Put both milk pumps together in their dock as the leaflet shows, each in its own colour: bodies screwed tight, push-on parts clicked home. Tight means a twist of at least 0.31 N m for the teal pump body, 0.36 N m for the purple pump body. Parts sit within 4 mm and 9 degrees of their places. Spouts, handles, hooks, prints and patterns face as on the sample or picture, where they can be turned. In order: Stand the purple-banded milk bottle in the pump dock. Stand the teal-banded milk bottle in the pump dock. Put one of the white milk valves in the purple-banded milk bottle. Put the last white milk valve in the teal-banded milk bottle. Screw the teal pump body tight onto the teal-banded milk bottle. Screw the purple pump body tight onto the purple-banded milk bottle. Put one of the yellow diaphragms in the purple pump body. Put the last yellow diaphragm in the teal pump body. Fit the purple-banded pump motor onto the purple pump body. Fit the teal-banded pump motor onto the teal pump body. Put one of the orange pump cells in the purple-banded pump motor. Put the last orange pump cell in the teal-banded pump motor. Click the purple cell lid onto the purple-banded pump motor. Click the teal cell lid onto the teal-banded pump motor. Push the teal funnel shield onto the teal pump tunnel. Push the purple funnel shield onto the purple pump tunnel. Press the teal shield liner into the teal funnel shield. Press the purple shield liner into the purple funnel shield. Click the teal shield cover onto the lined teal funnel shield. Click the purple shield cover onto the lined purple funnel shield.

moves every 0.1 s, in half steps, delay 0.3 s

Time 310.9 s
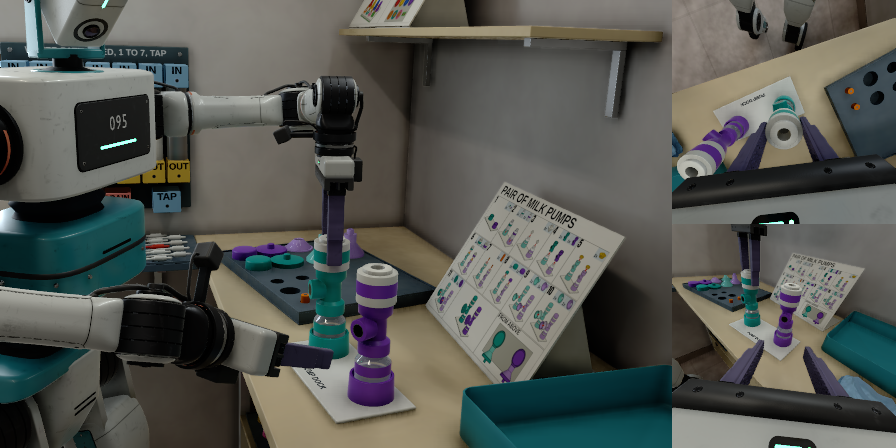C514 R492595462550541576584500445073e389550388 L500588538501600500485500599059e482533610

L500504503
hold
L498504501
hold
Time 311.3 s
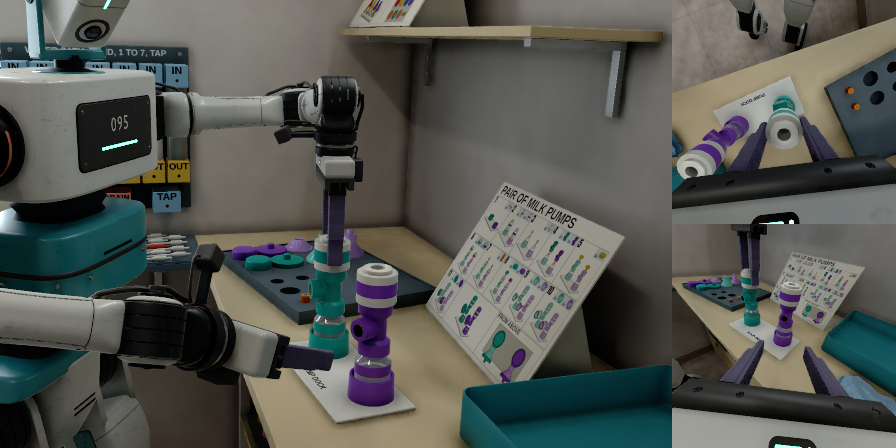C514 R492596462550541576584500445073e389550388 L500588538500600500485500599059e482533610

L500500500500500500500
hold
hold
hold
L500500500500500500514
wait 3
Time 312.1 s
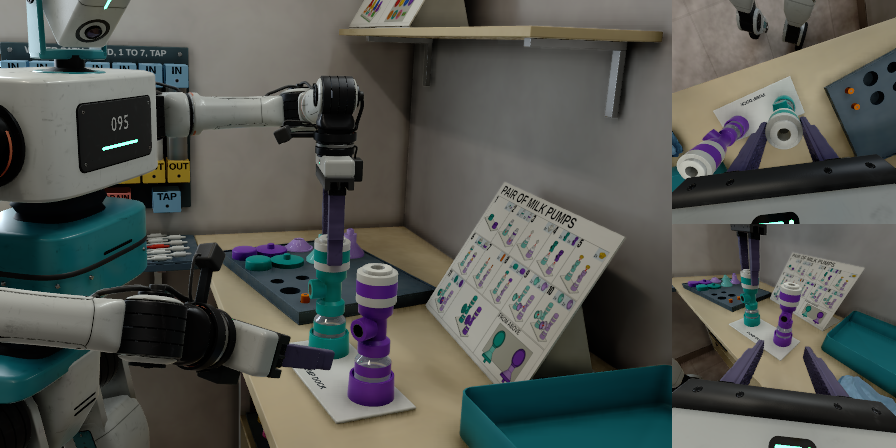C514 R492595462550541576584500445073e389550388 L500588538501600500485500599059e482533610

hold
L500486500501500502500
L500466500
L498438501e499462496
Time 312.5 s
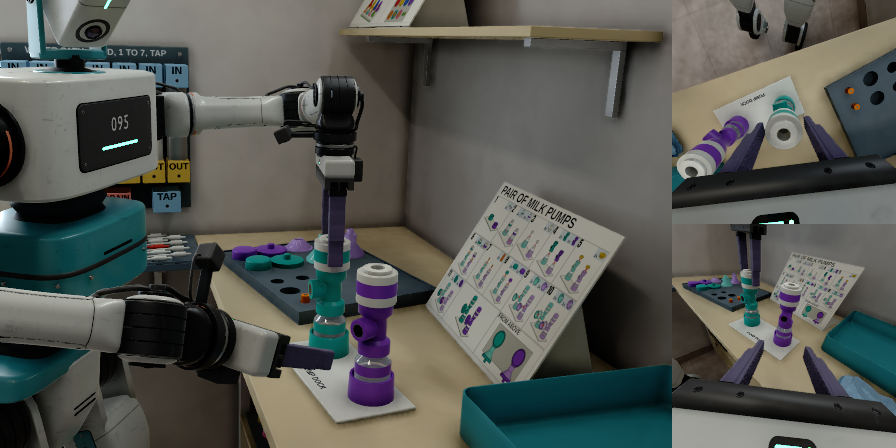C514 R492595462550541576584500445073e389550388 L500588538500600500485500599073e482533610

L498418507500500500461e494442499
L492438532500496500500e481444525
L484478561500492500500e467470559
L479522577500490500500e461502574
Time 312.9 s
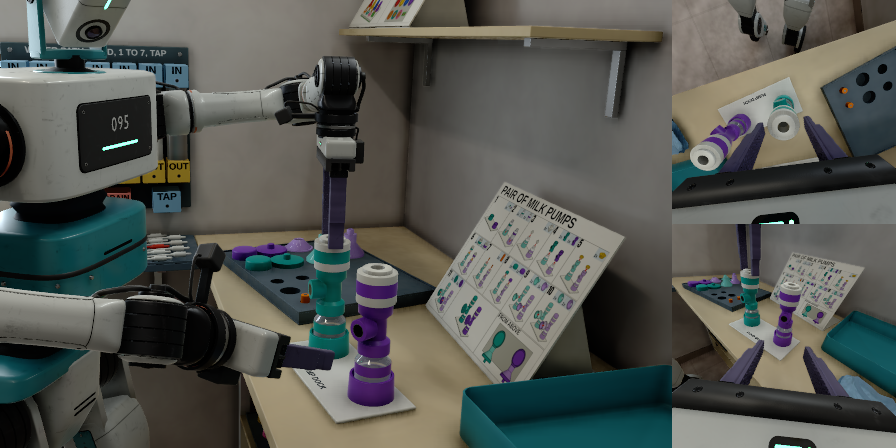C514 R492595462550541576584500445073e389550388 L500578539500600500485500599073e482529609

L477552581501490502500
L479568580501492502500
L480570579500492500500
L478570578500490500500
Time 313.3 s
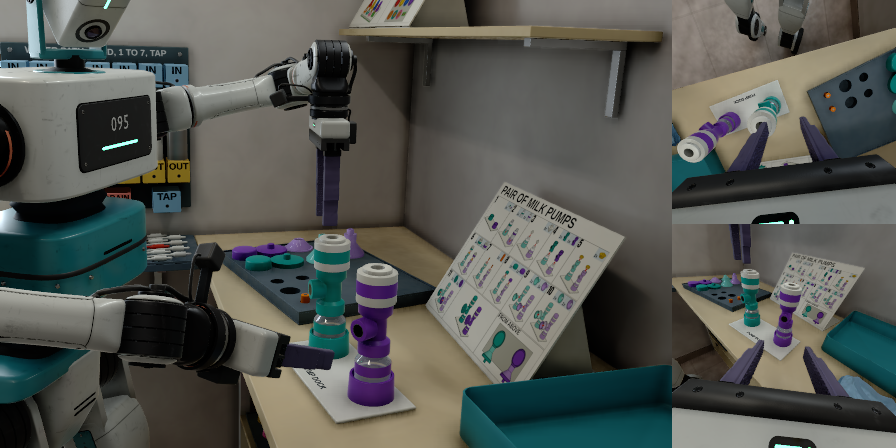C514 R492595462550541576584500445073e389550388 L496576552500600500480500598048e476522620

L478568578501490502500
L479570577501490502500
L480572574500490500500
L484576564500492500500
